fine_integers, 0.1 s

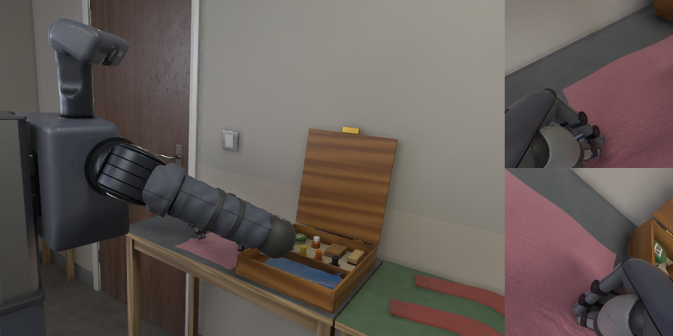R 539 -66 16, 0 0 -100, 99 15 0, 0, tips 14 43 125, 24 51 126, 6 53 126, -10 40 66, -21 39 60. L 511 128 18, 9 -27 -96, -99 -15 -5, 0, tips 15 -43 125, 25 -50 126, 7 -53 127, -9 -40 66, -21 -39 59. Base. Camera -266 -884 564, 69 69 -22, 71 -70 6
53939,-6649,1623,20458,23817,47,0,1449,4323,12504,2438,5065,12571,645,5289,12635,-960,4016,6588,-2142,3914,5971,51081,12801,1834,22422,-19435,3700,0,1473,-4317,12539,2494,-5032,12556,718,-5346,12659,-947,-4046,6625,-2105,-3925,5930,0,0,0

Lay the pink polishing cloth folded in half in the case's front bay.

53850,-6682,1435,20485,23839,-1,0,1802,6890,11247,1994,3804,12016,456,3722,11829,-960,4016,6289,-2091,3914,5727,50871,12665,1499,22376,-19405,3615,0,1523,-5325,12233,2292,-4581,12405,610,-4698,12416,-949,-4050,6641,-2084,-3925,5932,-10,0,0
